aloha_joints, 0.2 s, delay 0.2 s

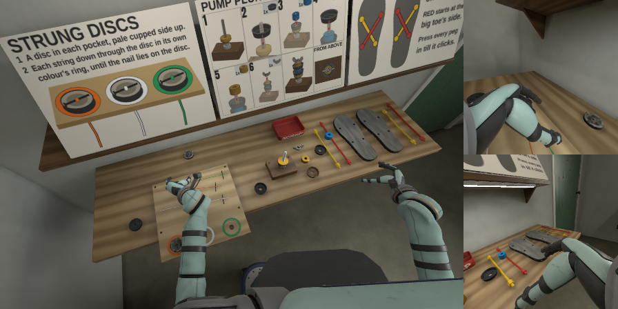R joints -14 7 2 124 15 -57 88, 418 -289 105, 63 44 -64, 57 -82 1, 81, tips 13 -10 103, 18 89 104, 3 90 105. L joints -1 16 0 100 -13 -66 139, 469 410 51, 77 -3 -64, -4 -100 -1, 42, tips 13 -2 105, 13 -77 105, 5 -37 62. Torso joints 323. Base. Camera 80 192 802, 54 1 -84, -5 -100 -4
[-0.017, 0.282, -0.005, 1.750, -0.225, -1.158, 2.427, 0.52, 0.013, -0.002, 0.105, 0.013, -0.077, 0.105, 0.005, -0.037, 0.062, -0.239, 0.124, 0.042, 2.157, 0.256, -0.994, 1.540, 1.00, 0.013, -0.010, 0.103, 0.018, 0.089, 0.104, 0.003, 0.090, 0.105, 0.323, 0.000, 0.000, 0.000]

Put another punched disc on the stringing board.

[0.236, 0.331, -0.034, 1.432, -0.211, -1.045, 2.410, 0.53, 0.013, -0.002, 0.105, 0.013, -0.077, 0.105, 0.005, -0.037, 0.062, -0.239, 0.124, 0.042, 2.158, 0.257, -0.994, 1.540, 1.00, 0.013, -0.010, 0.103, 0.018, 0.089, 0.104, 0.003, 0.089, 0.105, 0.323, 0.000, 0.000, 0.000]
